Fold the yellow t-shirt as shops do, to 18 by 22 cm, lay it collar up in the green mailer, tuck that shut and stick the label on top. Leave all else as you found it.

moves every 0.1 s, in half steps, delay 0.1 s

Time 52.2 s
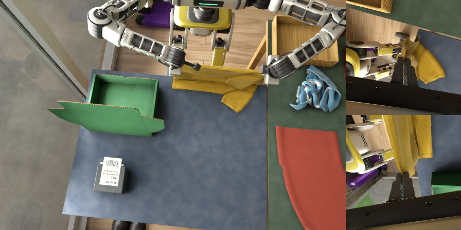C573 R504765389503593537491537408003e436703396 L598765380503593538492538408004e652712404

hold
hold
hold
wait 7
R497502492502500499500 L501502496
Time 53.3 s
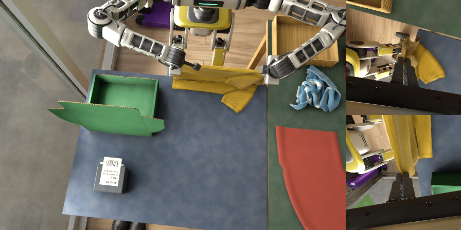C573 R504765389503593537491537408003e436703396 L598765380503593538492538408004e652712404

R497504484 L500502487
R496506476 L500506477
R496508470502500499500 L500508470502500499500
R496512465 L499512466
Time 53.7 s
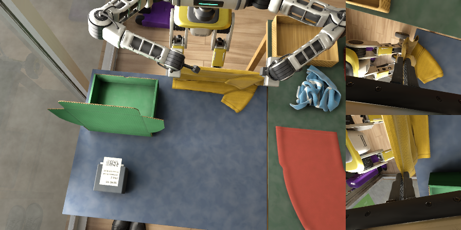C573 R503766387503592538491538408003e437704396 L598766377503593538492538408004e651712403

R495516461502500499500e515504488 L498516463502500499500
R497520461503500501500e516508486 L498520463504500499500
R498524463504500501500e517516483 L498524463
R496528465e517520483 L496528463503500501500
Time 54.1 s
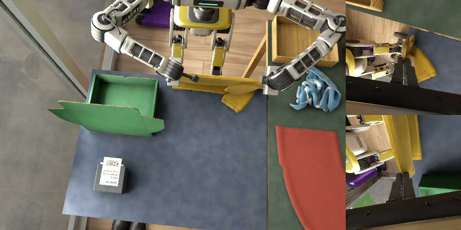C573 R502769379504592540491540409003e439706393 L598769370504592540492540409004e648713397

R497530467502500499500e514518486 L496530465503500501500
R498532469502500499500e516520486 L499532466502500499500
R498534469e518520485 L497532467
R496534470 L498534469
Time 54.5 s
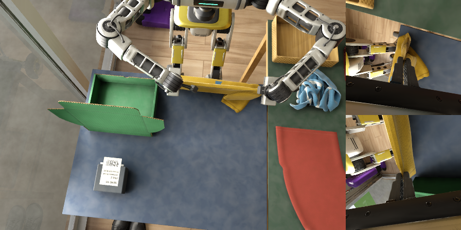C573 R502775372504591542492542410003e443710390 L597775362504591542492542410004e643715392

R496534472 L498534469
R496536472 L498534471
R496536472 L496536472
R497536473 L496536472500500500500
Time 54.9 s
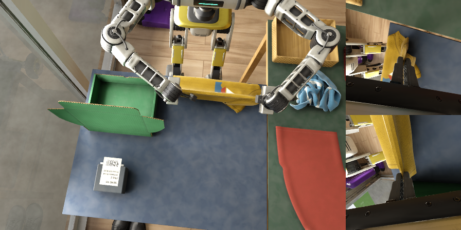C573 R501783365504590543491543410003e446715387 L596782355504591542492542410004e638718388

R498536475 L497536473
R498536475 L499536473e474512480
R498538475 L500538475
R498538475 L498538475
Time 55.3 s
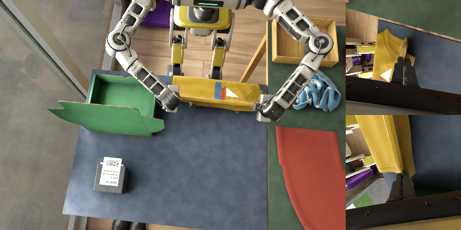C573 R500790360504590543492543410003e449720385 L596790350504591542492543410004e633721384

R499538479 L498538475
R498534482 L498534477
R498530484e517516494 L498530482
R498524488e515506495 L500524487
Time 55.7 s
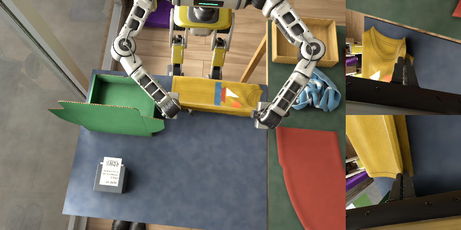C573 R500798355504590543491543410003e453725383 L595798345504591542492542410004e628725380

R499516492e509508497 L501516491
R501508496e506506498 L501508496
hold
L500500500
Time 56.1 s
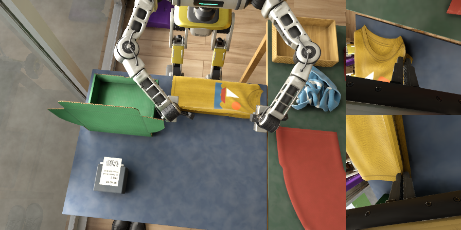C573 R500802353504591542491543410003e456726383 L595802342504591542492542410004e626727379

hold
hold
R500498500500500500511 L500498500500500500510
R499496498500500500523 L499496498500500500522
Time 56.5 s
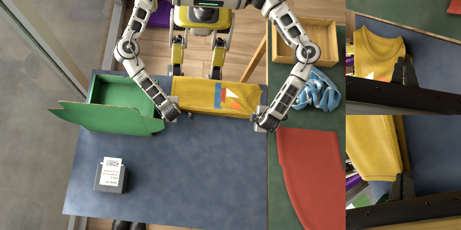C573 R500802353504591542491542410006e456727383 L595802342504591542492542410006e626728379

R499494498 L499496498
R499496498500500500510 L499496498500500500510
R499496498 L499494498
R499496498
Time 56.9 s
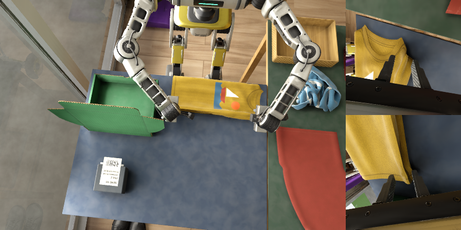C573 R500801353504591542491542410036e456726383 L595801342504591542492542410036e626727379

L499498498
hold
hold
hold
R501486496498500501500 L501486497498502501500
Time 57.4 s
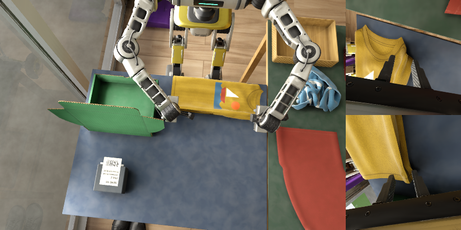C573 R500801353504591542491542410036e456726383 L595800342504591542492542410036e625727379

R500472494496502501504 L502472493494504502504
R500462494492506503500 L501462491493508505500
R501462496489512506500 L500462494493512505500
R506466500489520506500 L496466495492518507500
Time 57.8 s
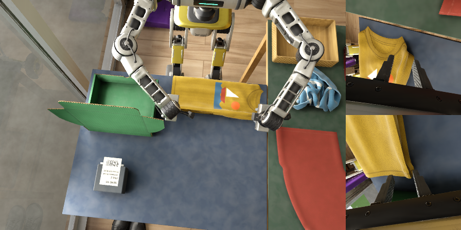C573 R500795352504592538488539409040e454723383 L595795341504592538487538409040e627724380

R512472509489524506503 L492474496493524509504
R517478517490528508500e482468510 L484478497493528509500
R522480522488528508500e488466508 L478480499494528508500
R526482527490528508500e494468506 L475482500494528508500
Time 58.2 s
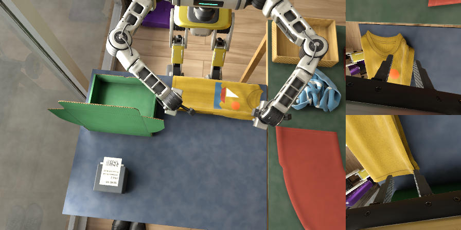C573 R503789354505595530469530410043e450717385 L593789340504595532469532411044e629721381

R530484530490528508504 L473486501493528509503
R532488531490530508500 L469488502493528509500
R535490532488530508500 L466490501495528510500
R537492534490528508500 L465492502495528510500
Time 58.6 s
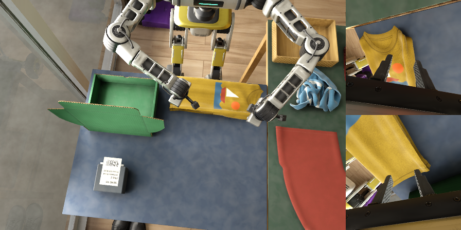C573 R509786360504598521449520416047e449710386 L587786340504596527449525418047e629720381

R537494532490528508503 L467494503493528509503
R536494530490528508500 L467496503493528509500e495492498
R535496528489528506500 L466498501494528508500e490492495
R536500525491530503500 L467500503496528508500
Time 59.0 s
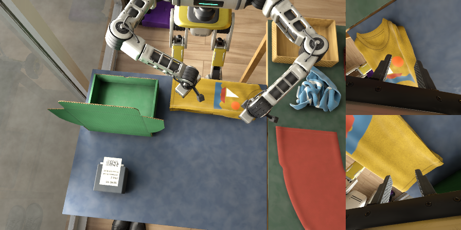C573 R517784367502599512432510427050e453705386 L580785341503598522431517429050e628719380

R536502525490530501500 L467500503496528506500
R541500526490530501500 L464500506496530506500
R544502529491530499500e539478495 L462502507495530504500
R546504528491530499500 L462504507495530504500
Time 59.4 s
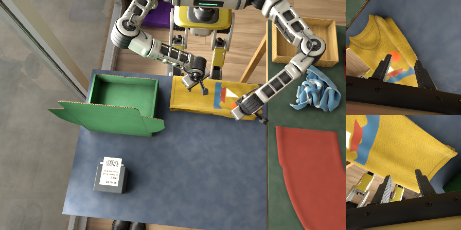C573 R525785372502600504418504443050e459701385 L572785342503598518417512446050e625718379

R546504528491530499500 L460506506496530506500
R548506528491532499500 L458506508496530506500
R547506526491532499500 L458506508496528506500
R547508524489530500500 L461508509495528504500
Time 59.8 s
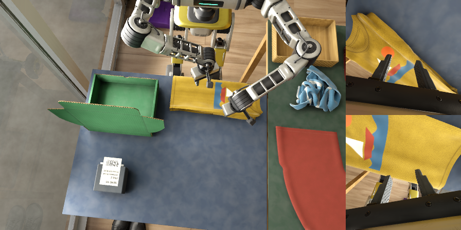C573 R535786378503600497407501463050e469698384 L564786343503599514407508465050e621719377

R544510523489530500500 L461510509495530504500
R541510520491530499500e561488504 L463512509496530506500
R539512516491530499500 L465512508496530506500
R536514511491530499500 L468514507495530504500
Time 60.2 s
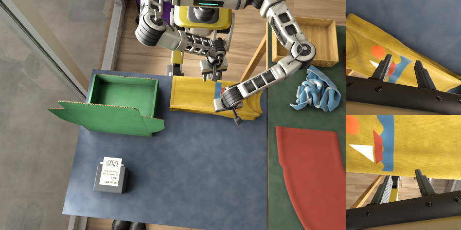C573 R545788383501599488401499487050e485695384 L555788345502600509401503489050e616721374

R530516508492530501500 L471516508495528504500
R522524503494524500500 L475526507497524503500
R517532500496518499500 L481532507499518503500
R511536500497512499500e518532491 L489534504501512502500
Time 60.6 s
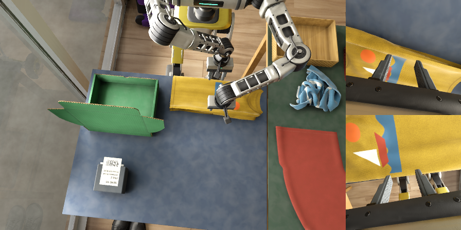C573 R550792384498599483400499504050e492696385 L550793347501600507400501505050e613722374

R506532500499506498500e502540487 L492532503501506502500
R502520499e497528491 L498520501
Re497510497
R500500500500502500500 L500500500
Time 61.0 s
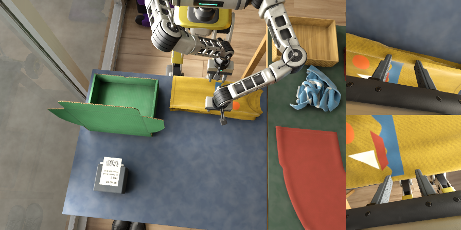C573 R552798384498599483400500508050e494702383 L548798347501600507400500509050e611726373

hold
R500500500500500500500
L500502500
R500508500 L500508500
R501518497 L500514500
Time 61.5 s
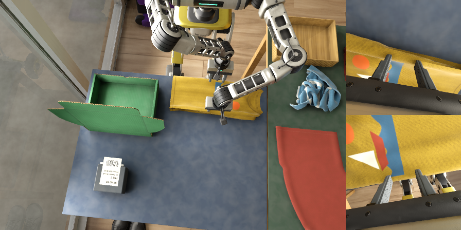C573 R552798384498599483400500509050e494703383 L548798347500600507400500509050e611726373

R501522497 L500516500
R501522497 L500518500
R499522498 L500518500
R499520498 L500514500
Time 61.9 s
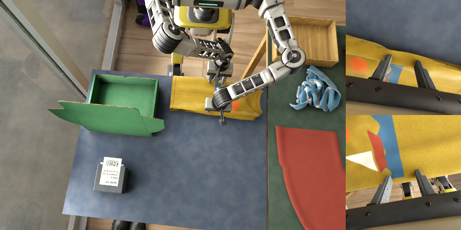C573 R552802383498599483400500509050e495705382 L548801347501600507400500509050e611728373

R499514498 L500510500
R499510498 L500510500
R499510498
hold
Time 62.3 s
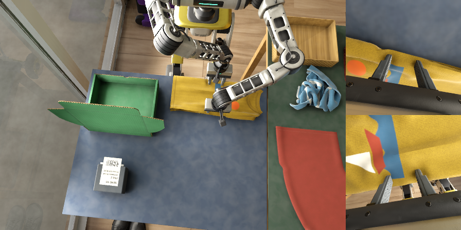C573 R552804383498599483400500509050e496707382 L548804347500600507400500509050e611729373

R500506500 L500504500
hold
L500506500
R500506500500500500495 L502504499500502500495
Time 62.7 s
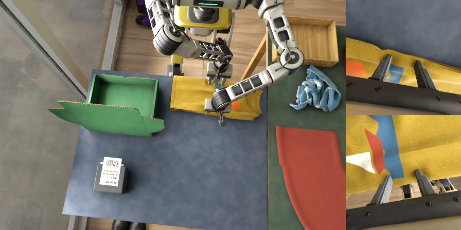C573 R552804383498599483400500509050e496707382 L548804347500600507400500509050e610729373

L502504499
L502506499500500500500
hold
R497506499500500500495 L500506500500500500496
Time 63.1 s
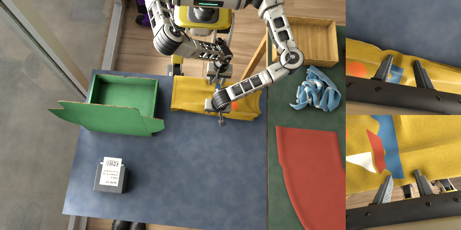C573 R552804383499599483400500509046e496707382 L548805347500600507400500510045e611729373

hold
R497508499500500500496 L500506500500500500496
hold
R500506500501500502495 L502506499500500500495
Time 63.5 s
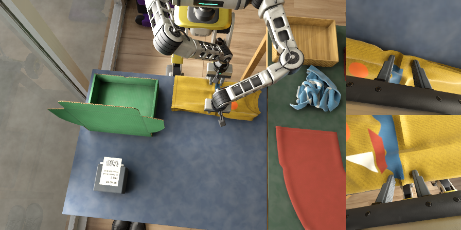C573 R552804383499598483400501509038e496707382 L548805347501600507400500510038e610729373

L502508499
R500508500500500500495 L502508499502500499496
hold
R498508501500500500496 L500508500500500500495
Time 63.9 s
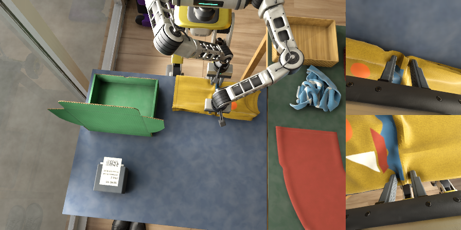C573 R552804383499598483400500509029e496707382 L548805347501600507400500510030e610729373

hold
R498506501503500501495 L503506501500500500495
hold
R497508499500500500495 L501508502502500499495
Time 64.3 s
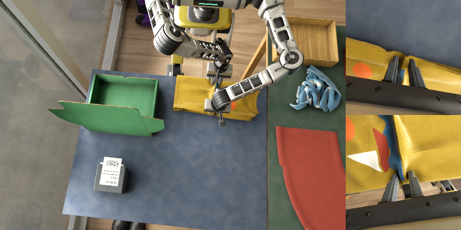C573 R552804383499598483400500509022e496707382 L548805347501600506400500510022e610729373

hold
R497508499501500502495 L500506500500500500495
hold
R498508501500500500495 L503508501502500499495
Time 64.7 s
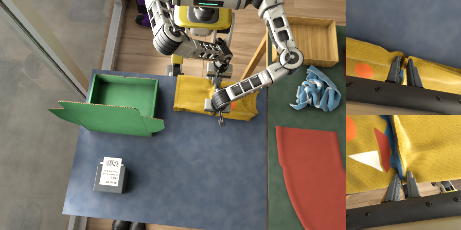C573 R552804383499598483400500509015e496707382 L548805347501600506400500510015e610729373

hold
R498508501500500500497 L501508502500500500496
hold
R500506500
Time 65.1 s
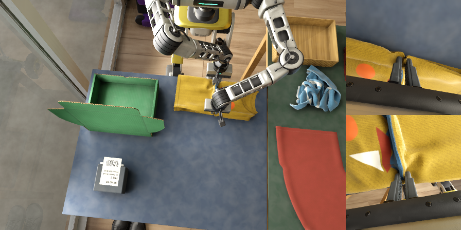C573 R552804383499598482400501509009e496707382 L548805347501600506400500510008e610729373

hold
hold
hold
R500508500
hold
hold
hold
R498506501
hold
hold
hold
R500508500
hold
hold
R500506500
hold
hold
hold
R500508500
hold
hold
hold
hold
R498506501
hold
hold
R500508500
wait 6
R500506500
hold
hold
R500508500
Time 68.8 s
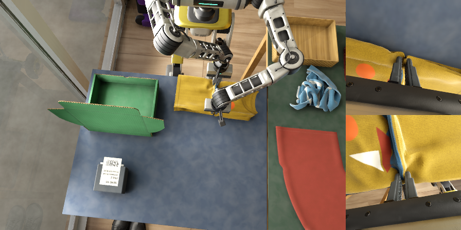C573 R552804383499598482400500509008e496707382 L548805347501600506400500510008e610729373

hold
hold
hold
hold
hold
hold
R500506500
hold
hold
R500508500
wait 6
R499500498 L502502499
R499490498e488506496 L502492499
R499478498e476506493 L501478497
R499466498e480498497 L501466496
R499456498e484482502 L499456496
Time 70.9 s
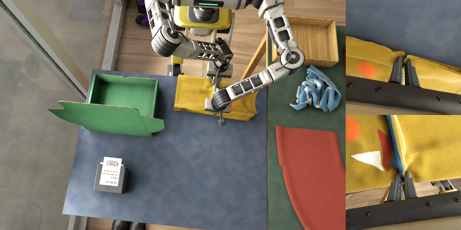C573 R552802383499599483400500509008e493708381 L548802347501600507400500510008e611728373

R499450498e487472505 L501450496
R499448498e485470505 L501448496
R499450498e487472507 L501448497500498500500
R499450498503500501500e487474507 L499448498
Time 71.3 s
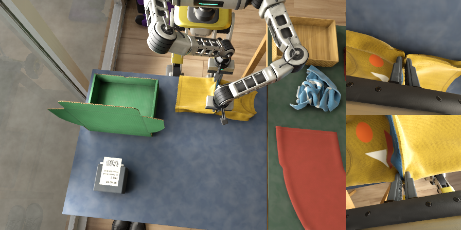C573 R551792383499598483400500509008e490703382 L549792346501600506400500510008e612723373

R501450497 L499448498
R501448497 L499450498
R499450498 L499450498498500501500
R500448500498500501500 L502450499
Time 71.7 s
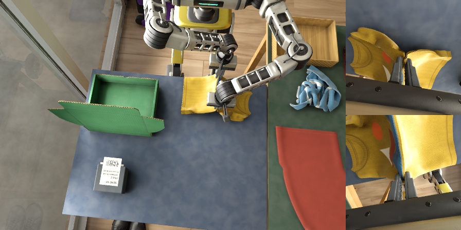C573 R552781382498599484400500509008e487698383 L548781346501600506400500509008e612718374

R500448500 L500448500
R500448500 L500448500
R499450498 L500448500
R502450499e494472513 L500448500
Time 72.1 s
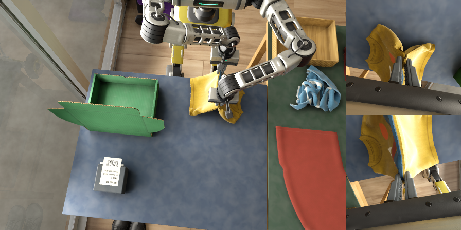C573 R551770382498598483400500509008e484693385 L549770346500600505400500509008e613713374

R502450499498500501500 L500448500
R500448500 L499448498498500501500
R499448498 L499450498
R500450500 L502450499
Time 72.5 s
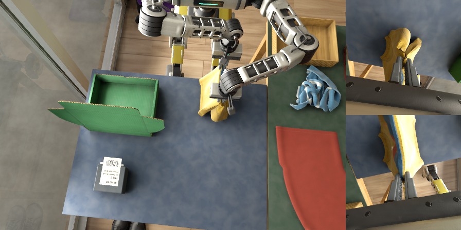C573 R552759382498598482400500509008e483687388 L548759345500600505400500509008e613708375

R500450500 L500450500
R501448502498502501500 L501448502498500501500
R501448504 L499448504
R502450506498500501500 L500448506497500499500e497468510
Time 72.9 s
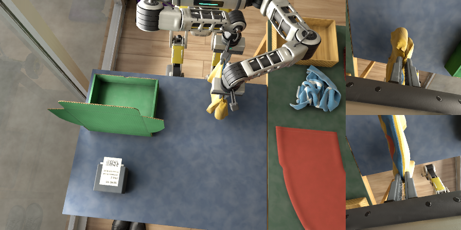C573 R551748382498598482400500509008e481683390 L549748345500600504400499509008e612703376

R501450508 L501450508497500499500
R500450511 L501450510
R502450512 L502452512498500501500
R501454510498500501500e500476517 L502454512
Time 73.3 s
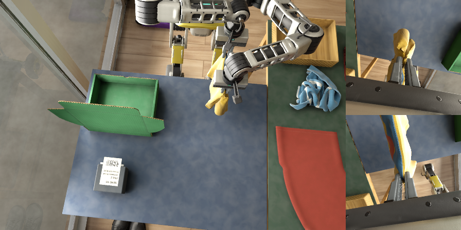C573 R552737384498598481400499509008e481679393 L549737347500600503400500509008e612697378

R501462510e500478517 L501460510498500501500
R501472508 L500470506
R501480504 L499480504e499480509
R501490502
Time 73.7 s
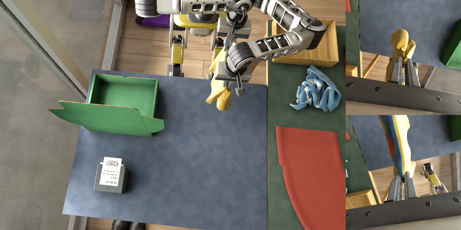C573 R552729386498598480400499509008e481675396 L549729349499600501400499509008e612693379

hold
hold
L500500500
R500500500
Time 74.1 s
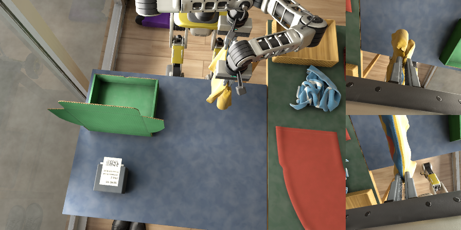C573 R552727386497598480400499509008e481674396 L549728349500600501400499509008e611691380

hold
hold
hold
hold
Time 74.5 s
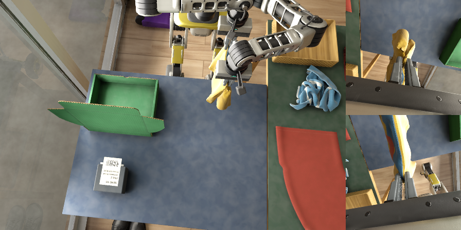C573 R552727386497598480400499509008e481674396 L549727350500600501400499509008e611691380

hold
hold
hold
hold
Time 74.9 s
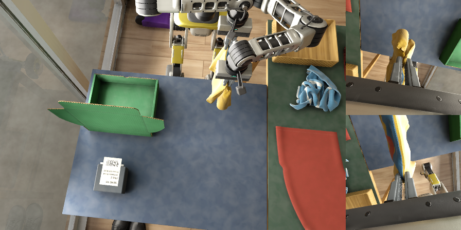C573 R552727386497598480400499509008e481674396 L549727350500600501400499509008e611691380

hold
hold
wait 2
R498500501499496498500 L503502501499496498500
R496502501499492498500 L507502502499492498500
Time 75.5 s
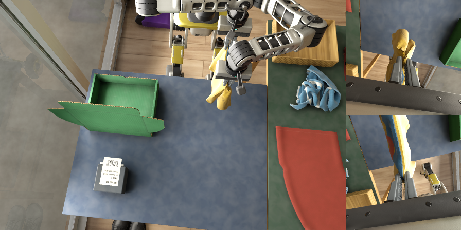C573 R552727386497598480400499509008e481674396 L549727350500600501400499509008e611691380

R494506502499488498500 L511504500499488498500
R492508503501484496500 L513506502501484497500
R491508503501478496500 L518508504501478496500
R489510504501476496500 L520510508501476496500
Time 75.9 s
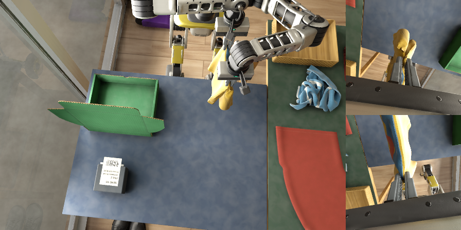C573 R551729387502598480400502499008e478676395 L552729350501600501400501499008e613691381

R491512505501476496500 L520510510501476496500
R491512505500476494500 L520510508502476495500
R491510505500476494500 L522510509502476495500
R491510505501476496500 L521512512502476495500
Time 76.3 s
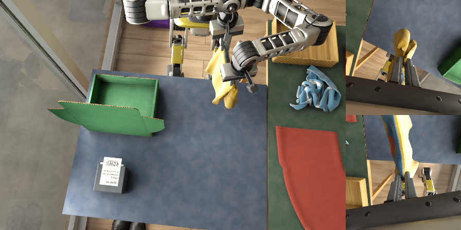C573 R549731388510598481402506481008e472679393 L556731352505600503402505481008e616692382

R493512505501474496500 L522512514502476495500
R493512505502474495500 L522512514502474495500
R491512505503476497500 L522512515502474495500
R492512507503476497500 L523512517503476497500
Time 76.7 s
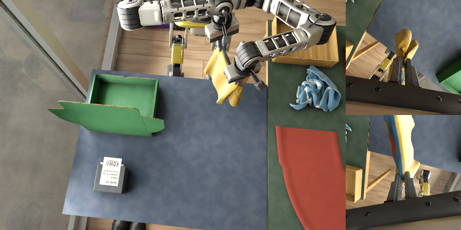C573 R547733389516597484408509463008e467684391 L560733355508600505407509463008e619692383

R494512508503476497500 L522512520505476496500e519496512
R494512506505476496500 L520510521504476494500
R493512505504476494500e480520497 L521510522502476495500
R495512504502476495500 L521512522503476497500
